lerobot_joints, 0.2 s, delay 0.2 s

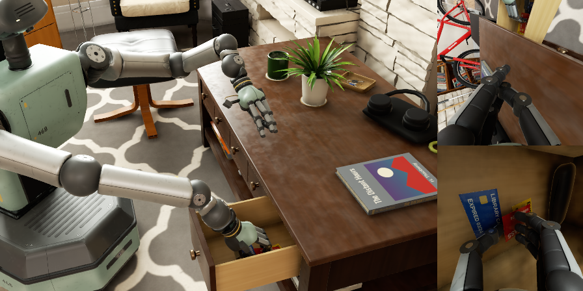R joints 85 -3 -117 38 -36 14 100, 773 65 29, 38 37 -85, 60 60 53, 17, tips 0 -19 145, 23 16 147, 0 16 147, -23 16 147. L joints 46 59 -18 100 -71 -10 78, 666 334 270, 68 -41 -61, -52 31 -79, 0, tips 0 -25 136, 23 -9 155, 0 -33 156, -23 -9 156. Torso joints 200. Camera 1118 -748 1055, -40 70 -59, 88 48 -3
{"right_j1.pos": 85.2, "right_j2.pos": -3.4, "right_j3.pos": -116.8, "right_j4.pos": 38.0, "right_j5.pos": -35.6, "right_j6.pos": 13.9, "right_j7.pos": 100.1, "right_grip.pos": 13, "right_thumb_x.pos": 0.0, "right_thumb_y.pos": -19.0, "right_thumb_z.pos": 145.2, "right_index_x.pos": 23.0, "right_index_y.pos": 16.4, "right_index_z.pos": 146.8, "right_middle_x.pos": 0.0, "right_middle_y.pos": 15.7, "right_middle_z.pos": 146.7, "right_ring_x.pos": -23.0, "right_ring_y.pos": 15.8, "right_ring_z.pos": 146.9, "left_j1.pos": 45.7, "left_j2.pos": 59.4, "left_j3.pos": -17.8, "left_j4.pos": 99.9, "left_j5.pos": -71.1, "left_j6.pos": -10.0, "left_j7.pos": 78.0, "left_grip.pos": 0, "left_thumb_x.pos": 0.0, "left_thumb_y.pos": -25.4, "left_thumb_z.pos": 136.2, "left_index_x.pos": 23.0, "left_index_y.pos": -8.9, "left_index_z.pos": 155.4, "left_middle_x.pos": 0.0, "left_middle_y.pos": -33.0, "left_middle_z.pos": 156.0, "left_ring_x.pos": -23.0, "left_ring_y.pos": -9.4, "left_ring_z.pos": 155.7, "t1.pos": 200.5}

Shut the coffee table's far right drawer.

{"right_j1.pos": 86.7, "right_j2.pos": 2.0, "right_j3.pos": -114.9, "right_j4.pos": 47.6, "right_j5.pos": -36.0, "right_j6.pos": 9.4, "right_j7.pos": 100.8, "right_grip.pos": 12, "right_thumb_x.pos": 0.0, "right_thumb_y.pos": -18.2, "right_thumb_z.pos": 145.0, "right_index_x.pos": 23.0, "right_index_y.pos": 16.6, "right_index_z.pos": 146.8, "right_middle_x.pos": 0.0, "right_middle_y.pos": 15.8, "right_middle_z.pos": 146.7, "right_ring_x.pos": -23.0, "right_ring_y.pos": 15.9, "right_ring_z.pos": 146.8, "left_j1.pos": 45.7, "left_j2.pos": 59.4, "left_j3.pos": -17.8, "left_j4.pos": 99.9, "left_j5.pos": -71.0, "left_j6.pos": -10.0, "left_j7.pos": 78.0, "left_grip.pos": 0, "left_thumb_x.pos": 0.0, "left_thumb_y.pos": -31.7, "left_thumb_z.pos": 130.7, "left_index_x.pos": 23.0, "left_index_y.pos": -9.5, "left_index_z.pos": 155.4, "left_middle_x.pos": 0.0, "left_middle_y.pos": -19.0, "left_middle_z.pos": 154.0, "left_ring_x.pos": -23.0, "left_ring_y.pos": -8.6, "left_ring_z.pos": 155.6, "t1.pos": 200.5}
